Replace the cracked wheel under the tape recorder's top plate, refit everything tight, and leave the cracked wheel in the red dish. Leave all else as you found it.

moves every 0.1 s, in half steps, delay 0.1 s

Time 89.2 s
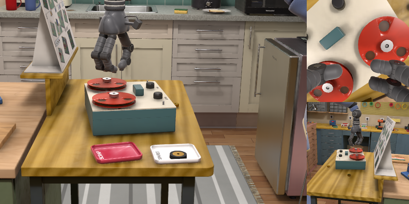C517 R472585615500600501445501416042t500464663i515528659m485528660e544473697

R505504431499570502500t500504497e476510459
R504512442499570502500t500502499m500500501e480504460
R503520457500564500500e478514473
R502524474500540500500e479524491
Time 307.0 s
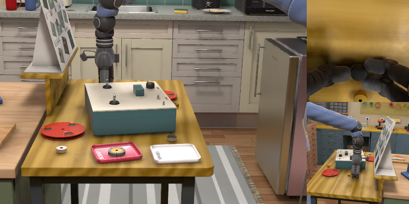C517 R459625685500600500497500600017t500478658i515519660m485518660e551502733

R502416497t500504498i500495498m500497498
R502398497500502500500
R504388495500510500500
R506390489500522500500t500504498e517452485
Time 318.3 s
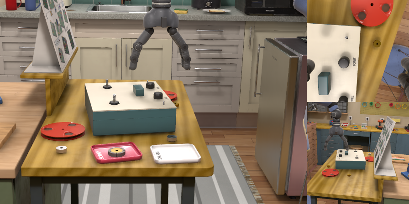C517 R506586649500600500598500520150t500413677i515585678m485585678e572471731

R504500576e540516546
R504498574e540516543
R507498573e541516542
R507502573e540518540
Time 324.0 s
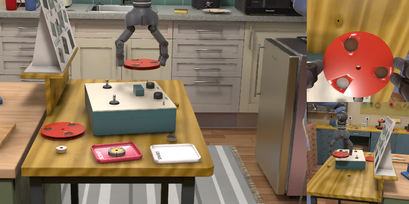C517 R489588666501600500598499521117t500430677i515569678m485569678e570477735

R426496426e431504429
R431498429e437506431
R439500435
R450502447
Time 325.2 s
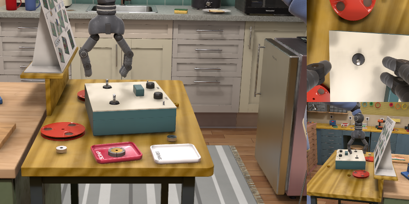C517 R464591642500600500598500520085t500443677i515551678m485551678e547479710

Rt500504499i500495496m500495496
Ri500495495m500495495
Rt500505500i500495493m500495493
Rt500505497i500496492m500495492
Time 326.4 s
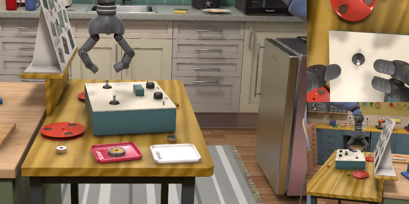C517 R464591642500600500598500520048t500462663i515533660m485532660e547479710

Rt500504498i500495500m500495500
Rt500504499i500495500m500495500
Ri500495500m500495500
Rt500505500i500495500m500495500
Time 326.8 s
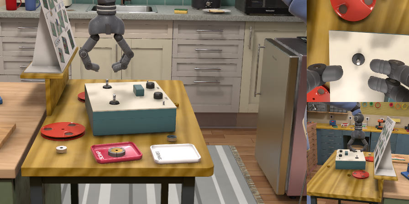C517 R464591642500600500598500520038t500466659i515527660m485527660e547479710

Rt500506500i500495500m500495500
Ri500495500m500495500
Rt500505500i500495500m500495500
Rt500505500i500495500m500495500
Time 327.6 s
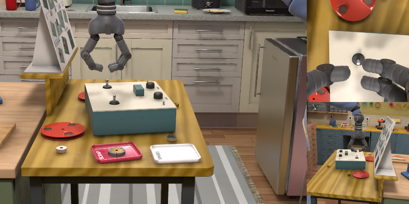C517 R464591642500600500598500520015t500478659i515515660m485515660e547479710

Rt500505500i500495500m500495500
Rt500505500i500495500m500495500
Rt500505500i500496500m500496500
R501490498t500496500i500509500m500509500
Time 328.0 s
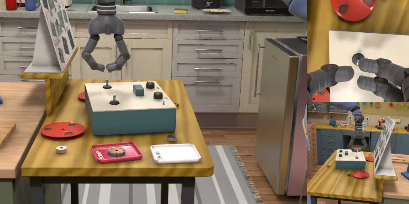C517 R464591642500600500598500520003t500483659i515509660m485509660e547479710

R501472498t500487499i500519500m500519500
R503450500500504500500t500478501i500525501m500525501
R506428505500520500500t500480508i500528514m500528514e527454485
R513416520500534500500t500474517i500528517m500528517e540442488
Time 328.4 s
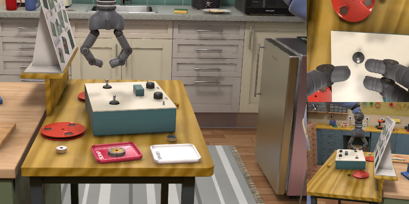C517 R464586642500600500598500519028t500473659i515524661m485524661e549477710

R524420541500546500500t500476514i500523512m500523512e546458515
R536440565500552500500t500474508i500522505m500523505e556466533
R541464582500556500500t500475503i500525502m500526502e559474545
R544478587501556498500t500473500i500527501m500527501e555492557
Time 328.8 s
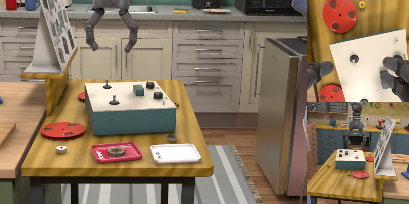C517 R468571651500600500599500488090t500442676i515555677m485555677e560466712

R547486587501554498500t500483500i500520500m500519500e550510566
R547490587501554498500t500489499e550514566
R547488587501554498500e558496552
R545486585501554498500t500498500i500501500e561488542
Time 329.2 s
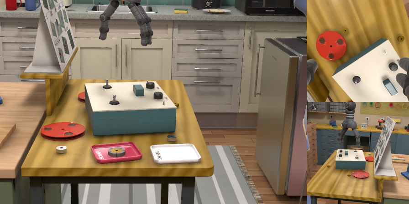C517 R478568670500600500587500450143t500417677i515582678m485582678e572466726

R543488578501554498500t500501500e553500543
R537492566501554498500t500501500e542514544
R527492551503556500500e528516536
R517494531503548500500e515514524
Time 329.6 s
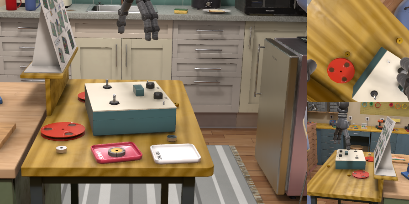C517 R486566686500600499561499420145t500416677i515583678m485583678e585465736

R509496512501528498500e504508511
hold
hold
hold
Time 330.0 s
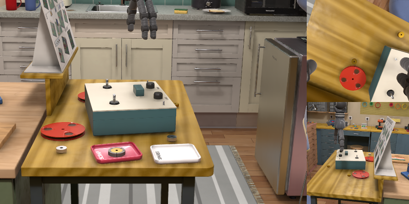C517 R488566691500600500540500409145t500416677i515583678m485583678e587467739

R486508492500522500500t500501500i500499500m500499500
R465524486497546500500t500505501i500496501m500496501
R444542477498558499500t500502501i500498501m500498501
R432552473500560500500t500499500i500499500m500501500e429538478
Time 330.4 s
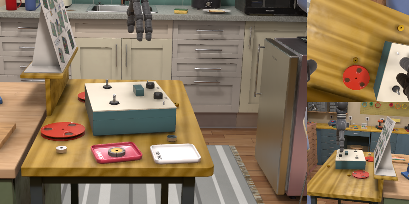C517 R485568690500600499526499403142t500417677i515582678m485582678e583469738

R426556468502558501500i500501499m500501499e424538472
R423556469500558503500m500501499e424544472
R423558469500558503500
R424562472500558503500
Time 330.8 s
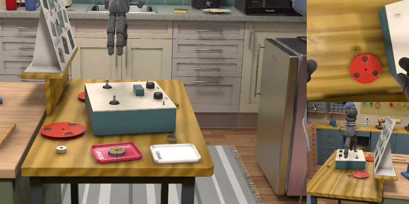C517 R469580684501600499483499401142t500417677i515582678m485581678e568476732

R429566474500558503500
R438572475500554503500
R456580482500538503500e448556483
R474580488500518503500
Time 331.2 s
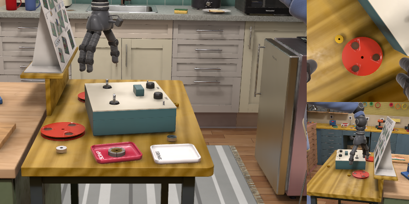C517 R454595679500600499444499417143t500417677i515582678m485582678e553488726

R489564494500506503500
R500546497
R502522497
hold
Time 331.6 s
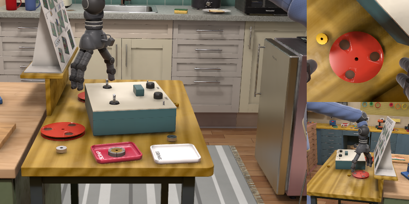C517 R450609678500600499437499422143t500417677i515582678m485582678e547496725

hold
R501496498
R501500498t500502500i500499500m500499500
R502514501t500505501i500496501m500496501
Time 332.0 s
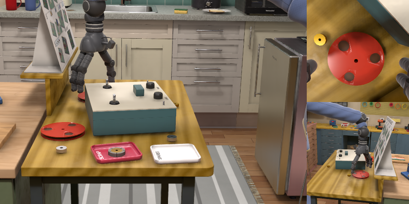C517 R450611678499600499437499422143t500417677i515582678m485582678e547497725

R502526501t500503500i500497500m500497500
R503534500t500505501i500495501m500496501
R503534500t500500499i500499500m500499500
R503528500t500503501i500496501m500497501
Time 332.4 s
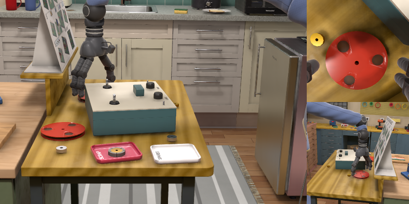C517 R450616678499600499437499422135t500421677i515578678m485578678e546500726

R502518497t500498499i500501499m500501499e492510497
Ri500502500e494506495
Rm500502499
Rm500501500
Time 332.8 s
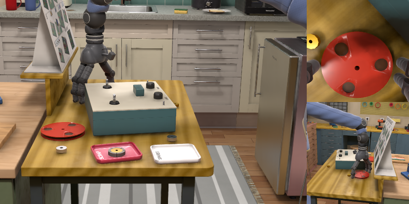C517 R451620678499600499437499422134t500421677i515578678m485578678e545502726

hold
R501498498t500505500i500496500m500495500
Rt500506500
Ri500496500m500495500
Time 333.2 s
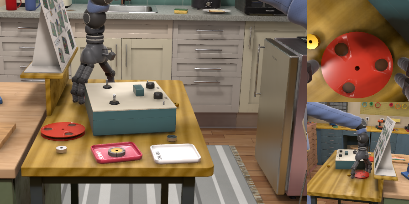C517 R451621678499600499437499422135t500421676i515579678m485578678e545502727

Ri500496499m500495500
Ri500496499m500495500
Rt500502500i500496500m500495500
Rt500503500i500494500m500494500
Rt500504500i500494500m500494500
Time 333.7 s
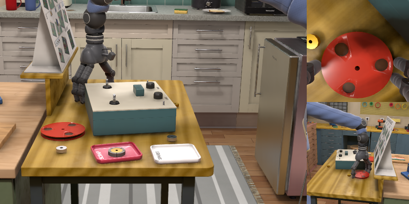C517 R451621678499600499437499422121t500426676i515570678m485569678e545502726

Rt500499500i500494500m500499500
Rt500501501i500499501m500498501
Rt500506501i500497501m500495501
Rt500511502i500494501m500492501
Rt500513502i500492501m500491501
hold
Rt500512501i500490501m500489501
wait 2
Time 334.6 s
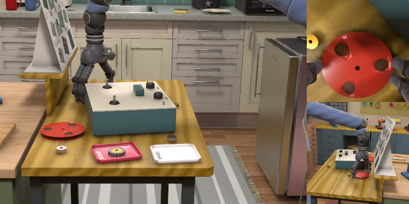C517 R451620678499600499437499422117t500428677i515568678m485567678e545502727

R501494498
R501490498
R501484498
R502480497
R502476497
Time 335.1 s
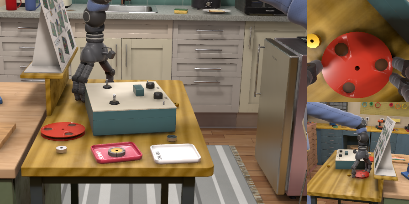C517 R451619678499600499437499422117t500427677i515567678m485567678e546501727

R501476498
R501482498
hold
hold
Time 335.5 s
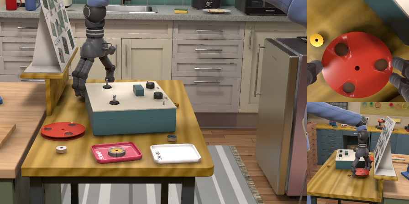C517 R451616678499600499437499422117t500427677i515567678m485567678e547500727

hold
R500476497
R501452498
R502426497e509466489
R504412495e512456484
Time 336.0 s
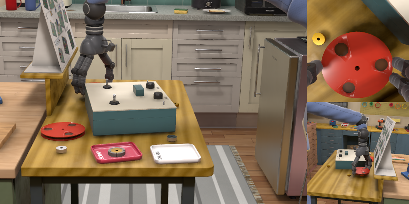C517 R450611678499600499438499422117t500427677i515567678m485567678e547498726

R505402484e511454479
R512408469e509454475
R521432443e509444462
R530458422e502452458
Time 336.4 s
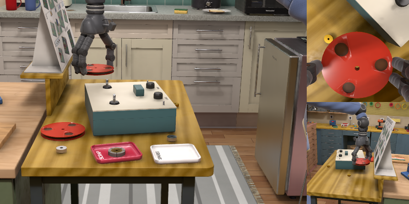C517 R452593675499600499437498422117t500427677i515567678m485567678e551487723

R535480408e493476467
R535492406e485492473
R534500410e484500478
R531500420e485502481
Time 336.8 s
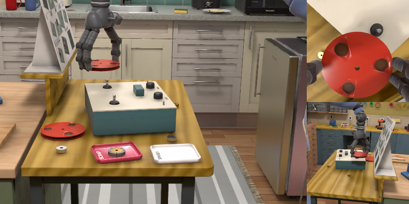C517 R458588658499600500437499422117t500427677i515567678m485567678e551479716

R526502434e485506483
R520506447e485508486
R514510465
R507512480
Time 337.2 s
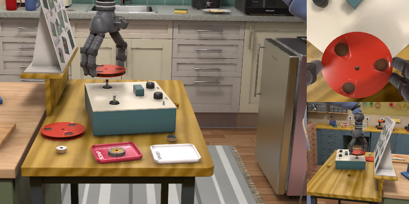C517 R463589644499600500437499422117t500427677i515567678m485567678e549479712

hold
R502500497
hold
hold
